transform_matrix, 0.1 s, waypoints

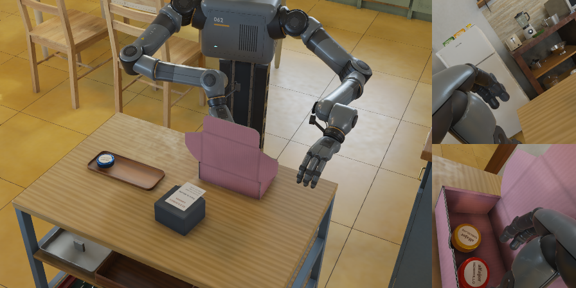R 535 66 115, 0 0 -100, 84 54 0, 70, tips 17 3 124, 27 90 125, 6 90 125, -16 90 121. L 740 353 194, 43 -21 -88, -85 22 -47, 58, tips 17 -10 124, 27 -84 125, 6 -84 125, -16 -84 121. Base. Camera 2045 381 1278, -78 -18 -60, -24 97 2
right matrix: -0.544 0.839 0.002 0.535 0.839 0.544 0.005 0.066 0.003 0.004 -1.000 0.115; gripper: 0.070; thumb: 0.017 0.003 0.124; index: 0.027 0.090 0.125; middle: 0.006 0.090 0.125; ring: -0.016 0.090 0.121
left matrix: -0.295 -0.853 0.431 0.740 -0.952 0.224 -0.209 0.353 0.081 -0.472 -0.878 0.194; gripper: 0.058; thumb: 0.017 -0.010 0.124; index: 0.027 -0.084 0.125; middle: 0.006 -0.084 0.125; ring: -0.016 -0.084 0.121
base: 0.000 0.000 0.000

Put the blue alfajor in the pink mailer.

right matrix: -0.653 0.756 0.050 0.497 0.758 0.651 0.047 -0.042 0.003 0.068 -0.998 0.115; index: 0.028 0.089 0.125; middle: 0.006 0.089 0.125
left matrix: -0.295 -0.853 0.431 0.740 -0.952 0.224 -0.208 0.352 0.081 -0.472 -0.878 0.194; middle: 0.006 -0.083 0.125; ring: -0.016 -0.085 0.121
